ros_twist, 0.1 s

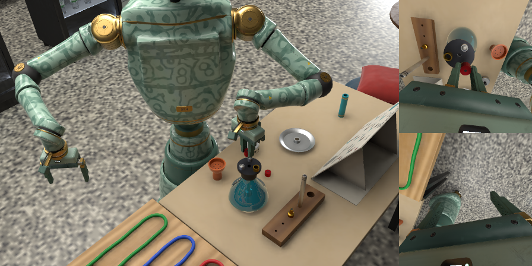R 415 -390 213, 0 0 -100, 0 -100 0, 110. L 347 214 231, 0 1 -100, -80 -61 -1, 24. Base. Camera 1341 94 1213, -75 -3 -67, 1 100 -6

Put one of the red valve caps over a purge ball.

right_twist: {linear: {x: 0.000, y: 0.000, z: 0.000}, angular: {x: 0.00, y: 0.00, z: 0.00}}
right_gripper: {position: 0.110}
left_twist: {linear: {x: -0.013, y: 0.028, z: -0.026}, angular: {x: 0.00, y: 0.00, z: 0.00}}
left_gripper: {position: 0.020}
cmd_vel: {linear: {x: 0.000, y: 0.000}, angular: {z: 0.00}}
